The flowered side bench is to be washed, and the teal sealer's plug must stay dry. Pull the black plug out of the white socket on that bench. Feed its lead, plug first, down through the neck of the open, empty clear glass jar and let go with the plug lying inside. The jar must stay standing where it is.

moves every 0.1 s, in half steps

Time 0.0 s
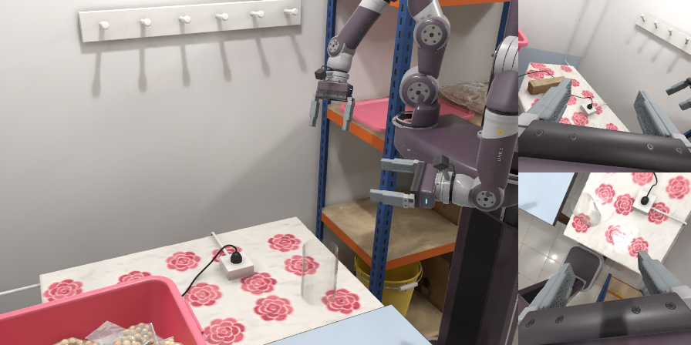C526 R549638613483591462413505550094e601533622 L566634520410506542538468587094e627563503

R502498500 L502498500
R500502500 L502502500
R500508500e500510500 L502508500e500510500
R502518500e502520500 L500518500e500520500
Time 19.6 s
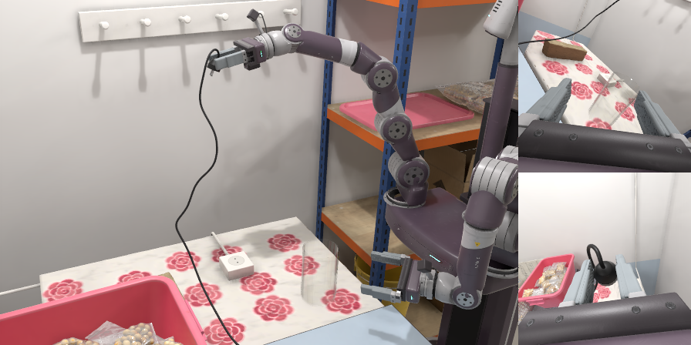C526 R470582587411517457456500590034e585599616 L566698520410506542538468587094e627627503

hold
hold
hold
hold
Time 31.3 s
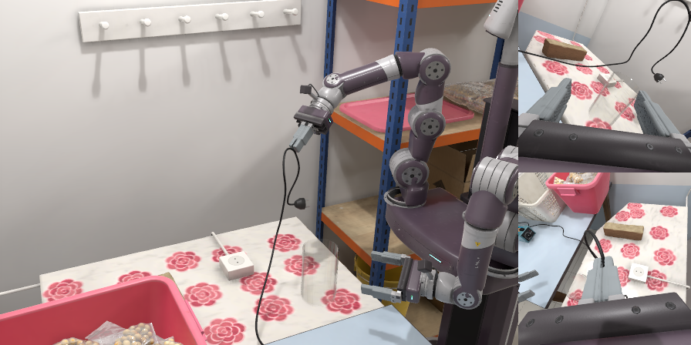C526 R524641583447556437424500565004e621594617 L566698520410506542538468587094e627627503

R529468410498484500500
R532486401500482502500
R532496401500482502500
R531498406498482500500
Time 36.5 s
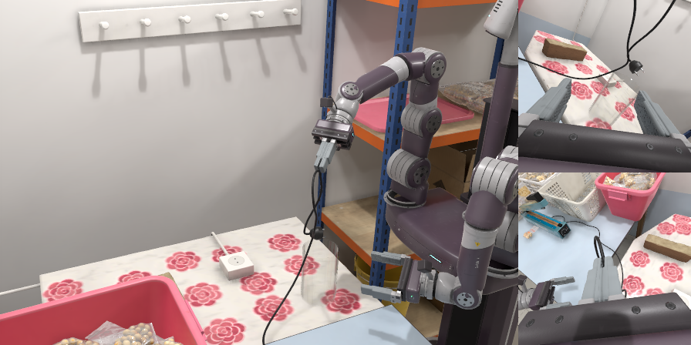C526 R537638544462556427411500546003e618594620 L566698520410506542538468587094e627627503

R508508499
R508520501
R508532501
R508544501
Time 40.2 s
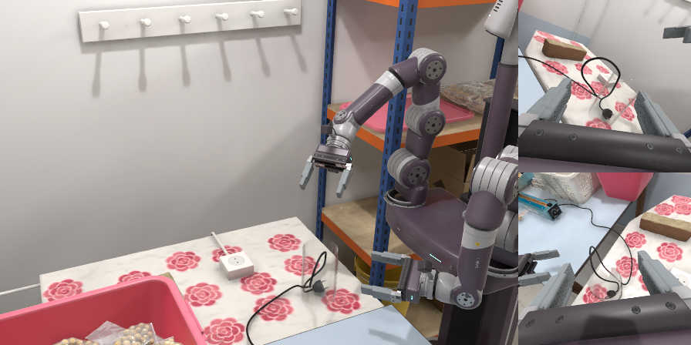C526 R540662563462555426411500546094e619594619 L566698520410506542538468587094e626627503

R500484518
hold
hold
R502500500
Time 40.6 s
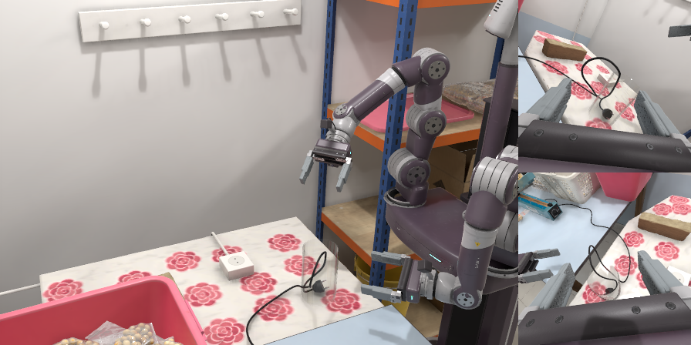C526 R540660565462556426411500546094e620594619 L566698520410506542538468587094e627627503

hold
hold
hold
hold
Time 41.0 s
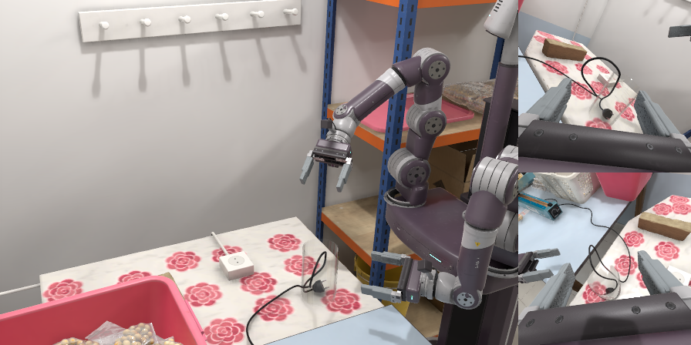C526 R540661565462556426411500546094e620594619 L566698520410506542538468587094e627627503

hold
hold
hold
hold
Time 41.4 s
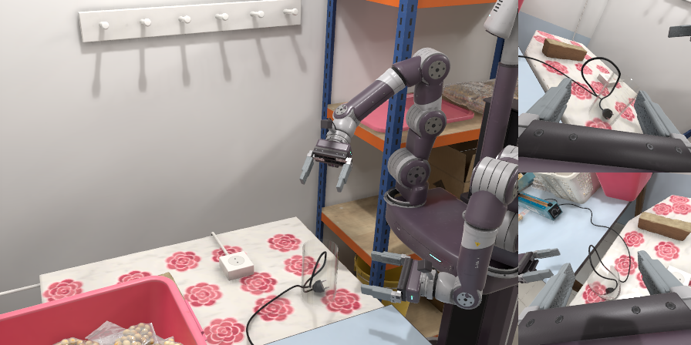C526 R540661565462556426411500546094e620594619 L566698520410506542538468587094e627627503

done
